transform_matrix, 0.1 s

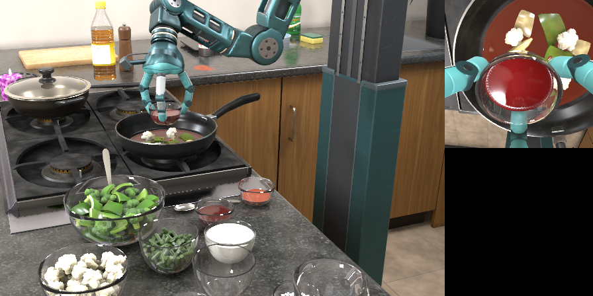R 488 11 134, 2 5 -100, -54 -84 -5, 65, tips 0 -41 152, 35 20 152, -36 21 152. Base. Camera 1029 1269 582, -45 -81 -37, -88 48 1
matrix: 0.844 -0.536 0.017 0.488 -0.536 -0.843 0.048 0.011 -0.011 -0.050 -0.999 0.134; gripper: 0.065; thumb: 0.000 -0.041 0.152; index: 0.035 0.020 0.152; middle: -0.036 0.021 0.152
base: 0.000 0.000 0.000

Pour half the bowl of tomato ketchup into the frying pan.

matrix: 0.838 -0.536 0.100 0.488 -0.545 -0.824 0.154 0.008 0.000 -0.183 -0.983 0.129; gripper: 0.051; thumb: 0.000 -0.028 0.149; index: 0.020 0.011 0.147; middle: -0.021 0.012 0.147
